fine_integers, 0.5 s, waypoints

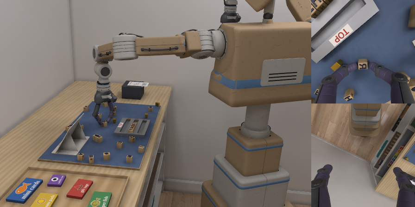R 347 -12 351, 0 0 -100, 0 100 0, 126, tips 0 -74 146, 0 74 147. L 232 635 37, -1 1 -100, -49 87 1, 24, tips 0 20 146, 0 -20 147. Base. Camera -1132 834 629, 89 -29 -35, -30 -95 2
34688,-1219,35084,7,-31394,53,12610,0,-7441,14611,0,7365,14673,23240,63549,3667,7925,-30363,-197,2418,0,2040,14584,0,-2038,14671,0,0,0

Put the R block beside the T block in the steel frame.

34642,-1252,35124,-9,-31400,37,12610,0,-7437,14612,0,7361,14675,23177,63488,4002,7913,-30388,-195,217,0,1266,14429,0,-911,14417,-3,2,4
